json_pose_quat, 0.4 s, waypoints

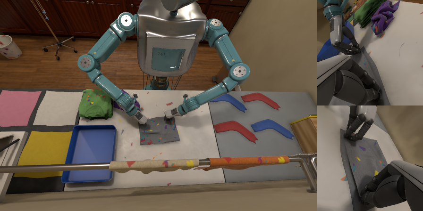R 499 -156 20, 0 0 -100, 62 78 0, 0, tips 16 44 124, 22 50 126, 8 50 125. L 463 23 20, 0 0 -100, -22 98 0, 0, tips 12 -40 124, 22 -48 125, 5 -51 126. Base. Camera 812 -132 905, -45 9 -89, 2 100 9
{"right": {"position": [0.499, -0.156, 0.020], "rotation": [0.001, 0.331, 0.944, 0.001], "gripper": 0.000, "thumb": [0.016, 0.044, 0.124], "index": [0.022, 0.050, 0.126], "middle": [0.008, 0.050, 0.125]}, "left": {"position": [0.463, 0.023, 0.020], "rotation": [0.002, -0.111, 0.994, 0.000], "gripper": 0.000, "thumb": [0.012, -0.040, 0.124], "index": [0.022, -0.048, 0.125], "middle": [0.005, -0.051, 0.126]}, "base": [0.000, 0.000, 0.000]}

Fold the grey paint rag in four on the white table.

{"right": {"position": [0.497, -0.158, 0.020], "rotation": [0.001, 0.330, 0.944, 0.000], "thumb": [0.019, 0.075, 0.108], "index": [0.018, 0.028, 0.114], "middle": [0.005, 0.038, 0.119]}, "left": {"position": [0.462, 0.025, 0.019], "rotation": [0.002, -0.111, 0.994, 0.001], "thumb": [0.019, -0.072, 0.107], "index": [0.018, -0.028, 0.114], "middle": [0.005, -0.038, 0.119]}}
